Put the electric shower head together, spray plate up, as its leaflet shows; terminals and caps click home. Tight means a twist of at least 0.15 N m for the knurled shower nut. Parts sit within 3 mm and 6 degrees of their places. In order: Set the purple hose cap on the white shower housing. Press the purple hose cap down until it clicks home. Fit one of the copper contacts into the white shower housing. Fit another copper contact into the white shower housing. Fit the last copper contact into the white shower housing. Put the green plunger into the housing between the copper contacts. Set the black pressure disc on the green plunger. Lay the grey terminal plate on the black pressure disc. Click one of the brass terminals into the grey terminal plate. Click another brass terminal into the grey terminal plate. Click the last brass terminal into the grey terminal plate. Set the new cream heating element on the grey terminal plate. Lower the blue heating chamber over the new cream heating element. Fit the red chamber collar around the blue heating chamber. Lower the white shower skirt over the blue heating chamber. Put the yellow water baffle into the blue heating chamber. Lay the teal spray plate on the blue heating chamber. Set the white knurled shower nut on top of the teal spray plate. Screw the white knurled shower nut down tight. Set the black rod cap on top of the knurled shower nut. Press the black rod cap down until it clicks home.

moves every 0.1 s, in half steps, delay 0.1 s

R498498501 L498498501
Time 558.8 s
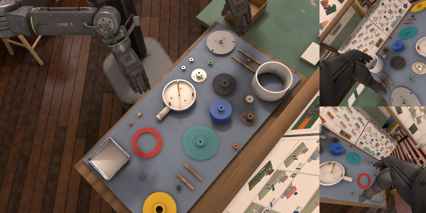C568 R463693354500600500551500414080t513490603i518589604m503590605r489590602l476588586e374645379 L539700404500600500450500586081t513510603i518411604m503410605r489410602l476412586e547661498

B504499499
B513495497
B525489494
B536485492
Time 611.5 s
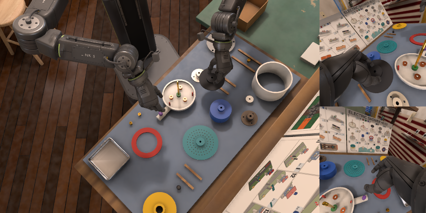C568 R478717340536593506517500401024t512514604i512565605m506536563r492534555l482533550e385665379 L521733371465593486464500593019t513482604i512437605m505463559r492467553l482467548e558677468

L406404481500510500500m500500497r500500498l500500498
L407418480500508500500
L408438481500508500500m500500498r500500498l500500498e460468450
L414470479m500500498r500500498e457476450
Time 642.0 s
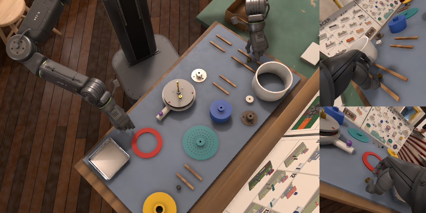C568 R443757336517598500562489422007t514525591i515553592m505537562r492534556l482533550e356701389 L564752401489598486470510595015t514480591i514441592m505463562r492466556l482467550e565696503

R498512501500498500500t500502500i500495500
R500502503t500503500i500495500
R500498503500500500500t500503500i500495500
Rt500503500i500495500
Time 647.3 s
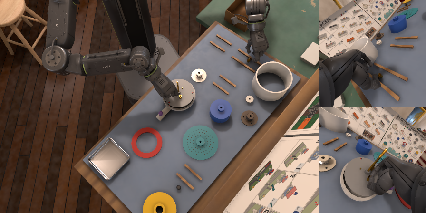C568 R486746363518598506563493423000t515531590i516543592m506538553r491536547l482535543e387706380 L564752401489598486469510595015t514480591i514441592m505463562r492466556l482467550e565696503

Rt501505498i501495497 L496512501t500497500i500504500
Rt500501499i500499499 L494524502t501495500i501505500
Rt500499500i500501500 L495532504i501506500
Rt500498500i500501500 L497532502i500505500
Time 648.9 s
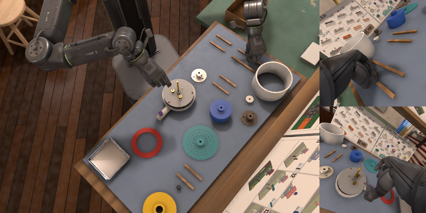C568 R478717363519598506563493423030t512510591i513568592m505536562r491534554l482533549e380691378 L564757401489598486469510595000t515470590i516458591m506463559r492467553l482467548e564698503

L478466491t501497499i501503498r500500498l501500498
L461468485m500500497r500500498
L433472471t500497499l500500498
L413474461r500499499l500499499
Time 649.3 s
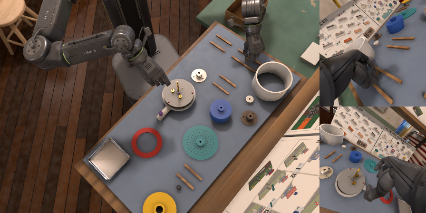C568 R478716363519598506563493423030t513510591i513568592m505537562r491534555l482533550e380690378 L560753399490598486469510595000t515470590i517458591m506463556r492467551l483467546e564697502

L395476451
L389478449500502500500t501496498r500499499
L385476447i500504497l500500499e484516419
L386476448t501495498i500505497m500499499r500499498e478512411
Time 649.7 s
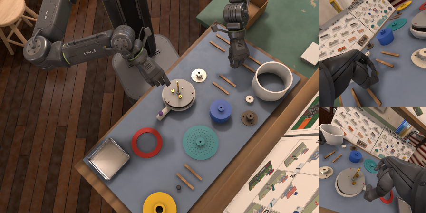C568 R478716363518598506563493423030t513510591i513568592m505537562r491534555l482533550e380690378 L540748389489598486470510595000t515470590i516458591m506463556r492466550l482466545e563701489

L384476450t501494498m500499498l500500498
L386476448t501493497i501506496r500499498
L386476448m500500498l500499499
L386476448499502498500t501493497i501507496l500499499
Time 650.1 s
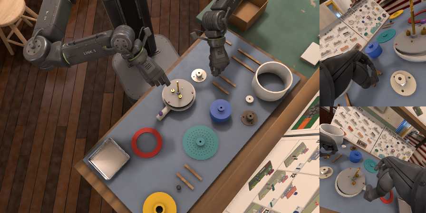C568 R478716363518598506563493423030t513510591i513568592m505537562r491534555l482533550e380690378 L523745381490599486470510595000t515470590i518458591m506462554r492465548l482466543e559703477

L386476448t501494497r499499499e448504404
L390476450i499506496
R498498501 L406480458t501495498i501505497
L423488468t501497499i501504498m500500501l500500501
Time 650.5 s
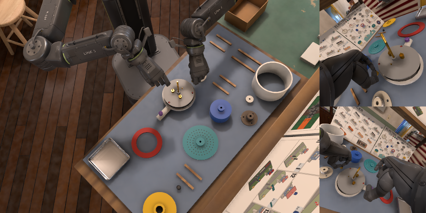C568 R478717363519598506563493423030t513510591i513568592m505537562r491534555l482533550e380690378 L502741370490599486471510595000t515470591i517458592m506462553r491464547l482465543e549704457

L450502480m500500502r500501501l501501501
L472512489r500501502l501501502
L488514497t501496498m500500502
hold
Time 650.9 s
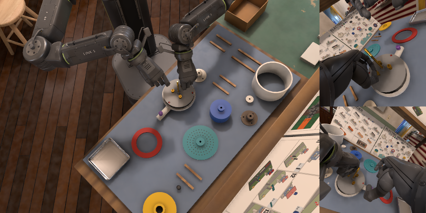C568 R478716362519598506563493423030t513510591i513568592m505537562r491534555l482533550e380690378 L495742367490599486471510595000t515470591i517458592m506462555r491465549l482466544e544705452

hold
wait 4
R501500504 L502498503
hold
hold
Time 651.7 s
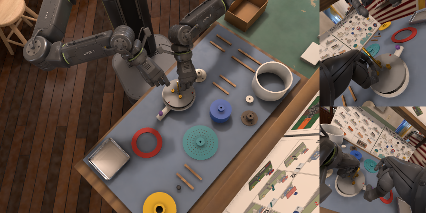C568 R478717363519598506563493423030t513510591i513568592m505537562r491534555l482533550e380690378 L495742367490599486471511595000t515470591i517458592m506462556r491465549l482466545e544706452

hold
R501498502 L498500501502500489500
L497502500504500479500e488474477
L496504498505500476500
L499506498504500482500e488470477
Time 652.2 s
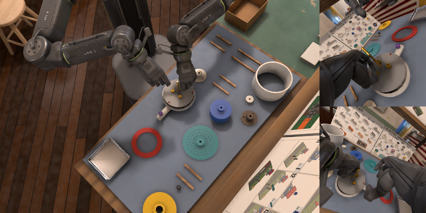C568 R478716363519598506563493423030t513510591i513568592m505537562r491534555l482533550e380690378 L495743367497599488472511595000t515470591i517458592m506462556r491465549l482466545e542703449

L498512501502500489500
L500516503
L500520503
L500524503
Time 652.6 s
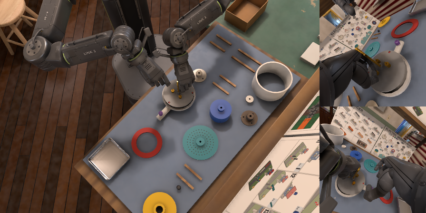C568 R478717363519598506563493423030t513510591i513568592m505537562r491534555l482533550e380690378 L495745366504599489472512595000t515470591i517458592m506462556r491465549l482466545e541702448

L500530503i500504497
L501538502t501495499i500505497
L501538502t500494499m500500499r500500499l500500499
L503532500503498500500i500507497m500500498r500499498l500499499
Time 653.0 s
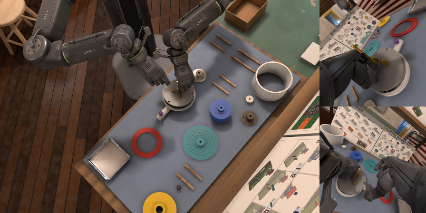C568 R478716363519598506563493423030t513510591i513568592m505537562r491534555l482533550e380690378 L495746367503599488473513595000t515470589i517457590m506462556r491465549l482466545e541703448

L502514499i501508498l500499499
L500494500503500500500t500493499i500508498m500500498e499492496
L500490500l500500499e503486498
Le502492499
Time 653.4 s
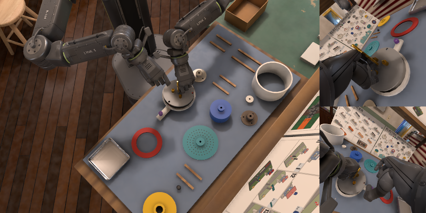C568 R478717363519598506563493423030t513510591i513568592m505537562r491534555l482533550e381690378 L495746366503599489472512595000t514471589i517458591m506462553r491464548l482465544e541703448

hold
L501496504
Lt501494498i501506496
Lt501496499i501504497m500500501l501500501
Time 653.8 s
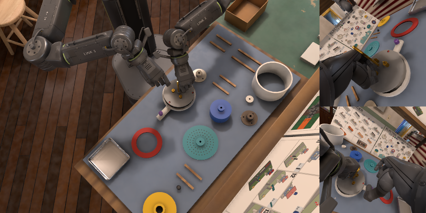C568 R478717363519598506563493423030t513510591i513568592m505537562r491534555l482533550e380690378 L495746366503599489472511595000t514470590i516458592m506462553r491464547l481465543e542702448

Lm500500502r500501501
Rt500500501i500501501 Li499501499r500501502l501501502
Rt501497506i499505507 Lm500500502
Rt502490511i499513512 Lt501496499i500503499
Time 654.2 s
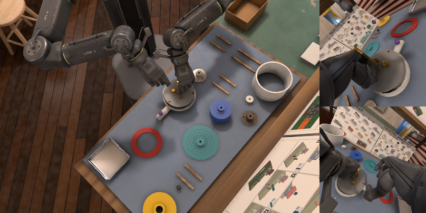C568 R478716363519598506563493423030t513510591i513569593m505537562r491534555l482533550e380690378 L495746366503599489472511595000t514469590i516460591m506463555r491465549l482466544e542702448

Rt499484511i500516510
Rt500484506
Rt499490502i501506500
hold
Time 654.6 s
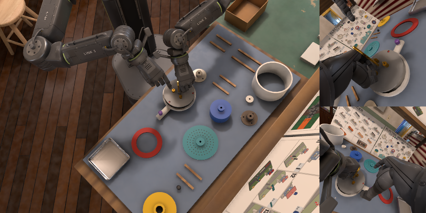C568 R478717363519598506563493423057t514492604i512587604m505537562r491534555l482533550e380690378 L495746366503599489472511595000t514469591i516460591m506463555r491465549l482466545e542702448

Rt499499500
Rt499499500
Rt499507501i500490502 L500498503t501498498i500501498m500500501r500500501
Rt500511501i500484502 Lt500505502i499491501m500500502l500500501
Rt500514501i500484501 Lt499515501i497478501m500502504r500500502
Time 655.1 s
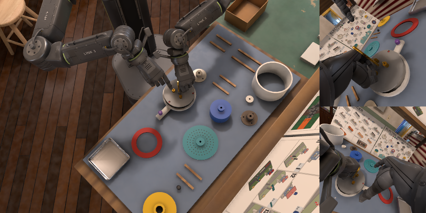C568 R478717363519598506563493423053t512494604i512583605m505537562r491534555l482533550e380690378 L495746366503599489472511595000t514469590i516459591m506463556r491465550l482466545e542702448

Rt500512500i500489500 Lt498519501i497477501m500501504r500502504l500501504
Rt500509500i500496500 Lt499518499i498481499m499500505
Ri500498500 Lt499509499r500501503l500501503
Rt500503500i500497500 L500492503t500503499
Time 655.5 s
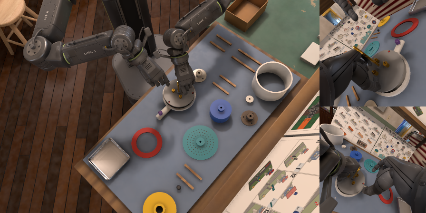C568 R478717363519598506563493423033t513507605i513569605m505537562r491534555l482533550e380690378 L495746366503599489472511595025t512487592i513436592m505464561r492467553l482467548e542702448

Rt500499500i500499500 L500478503e504472495
R505498506502498499500t500501500i500498500 L508464507r500500501e509454496
R517498512504496499500i500501500 L518456514e521436504
R537498522506490498500t500501500 L536452525e535440523
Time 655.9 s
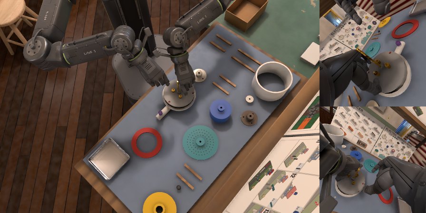C568 R479716363519598507564493423030t513510605i513567605m505537562r491534555l482533550e381690378 L496742367503599489472512595030t513490591i513431591m505463563r492467555l482468550e543695448

R563500533510484497500 L557450539e548448544
R584500545514476495500 L575446549
R599500551517472492500 L585444556
R600502552517472492500 L589440558
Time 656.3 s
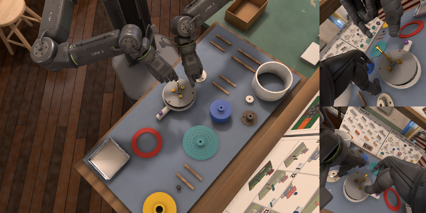C568 R490717369519597516571497430030t513510605i513568605m505537562r491534555l482533550e392691376 L506733373503599488472512595030t513490591i513431591m505463563r492467555l482468550e552687458

R585510546515476494500 L590440560
R565522539512480493500 L588440557
R547540535 L584444555e537474582
R535560533 L572450549e528476574
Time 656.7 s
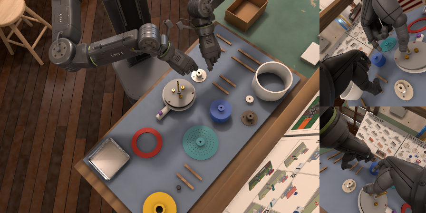C568 R504719377519594527581500441030t513510605i513568605m505537562r491534555l482533550e403695377 L522723383503599488472512595030t513490591i513431591m505463563r492467555l482468550e561683474

R530586533 L556462538e518482554
R525604534500500500500 L536476525e512488539
R523608533e521552514 L517486512e505494516
R517600530 L505494506
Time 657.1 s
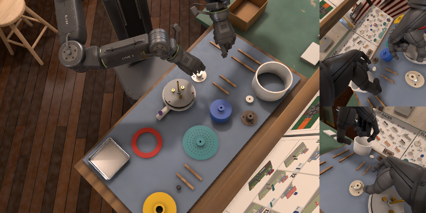C568 R510734383519594528581501442030t513510605i513568605m505537562r491534555l482533550e407703380 L531717390503599489472512595030t513490591i513431591m505463563r492467555l482468550e563680482

R512576523
R508552517
R503526510
hold
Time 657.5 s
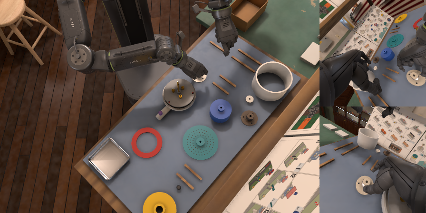C568 R512747386519594528581501442030t513510605i513568605m505537562r491534555l482533550e409708381 L531716390503599489472512595030t513490591i513431591m505463563r492467555l482468550e563680482

hold
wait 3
L497498500
R496498501 L496498501
hold
